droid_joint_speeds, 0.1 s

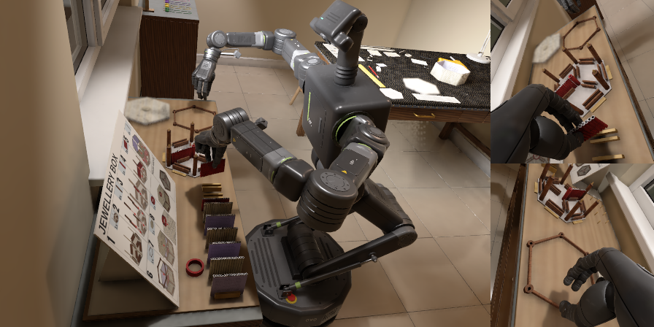R joints 86 89 -75 104 118 -66 -52, 425 -398 85, 0 0 -100, 50 87 0, 21, tips 15 29 124, 24 65 125, 6 65 125, -10 41 66, -21 39 60. L joints 113 51 -97 116 104 -53 -10, 445 99 128, 0 1 -100, -31 95 1, 2, tips 15 -36 124, 24 -54 126, 6 -54 126, -10 -41 59, -21 -41 53. Torso joints 169. Base. Camera 585 923 775, -22 -76 -61, -98 17 14

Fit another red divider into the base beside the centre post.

[0.00, 0.00, 0.00, 0.00, 0.00, 0.00, 0.00, 0.78, 0.000, 0.000, 0.000, 0.000, 0.000, 0.000, 0.000, 0.000, 0.000, 0.000, 0.000, 0.000, 0.000, 0.000, 0.000, 0.40, -0.56, -0.10, 0.10, -0.87, -0.12, 2.14, 1.00, 0.000, 0.000, 0.000, 0.000, 0.000, 0.000, 0.000, 0.000, 0.000, 0.000, 0.000, 0.000, 0.000, 0.000, 0.000, -0.001, 0.000, 0.000, 0.00]
